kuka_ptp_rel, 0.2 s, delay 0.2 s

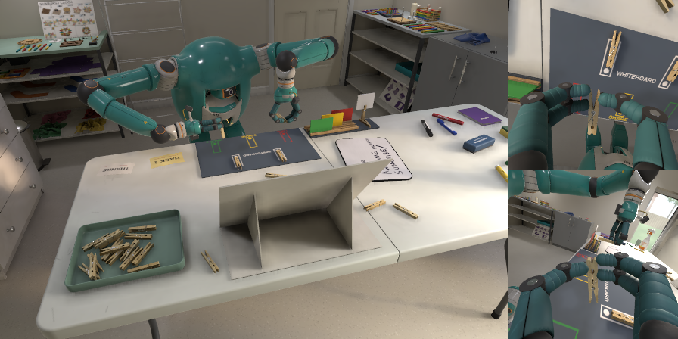R joints 91 93 -79 121 21 43 122, 430 -94 872, 0 100 0, 94 0 35, 9, tips 0 -15 129, 12 12 130, -12 11 130. L joints 131 64 -78 101 -75 93 -23, 523 130 859, 1 0 -100, 0 -100 0, 9, tips 0 15 129, 12 -12 130, -12 -12 130. Torso joints 282. Base. Camera 1568 -417 1451, -77 30 -57, 39 92 -3

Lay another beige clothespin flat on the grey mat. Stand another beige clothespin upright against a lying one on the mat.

R: PTP_REL {A1 0.00, A2 -0.09, A3 -0.03, A4 -0.18, A5 -0.03, A6 0.10, A7 0.06}
R: GRIP(0.0)
L: PTP_REL {A1 -0.03, A2 -0.12, A3 -0.04, A4 -0.20, A5 -0.02, A6 0.01, A7 -0.10}
L: GRIP(0.0)
SET_base({forward -7.9, left 31.4, turn_left -1.55})
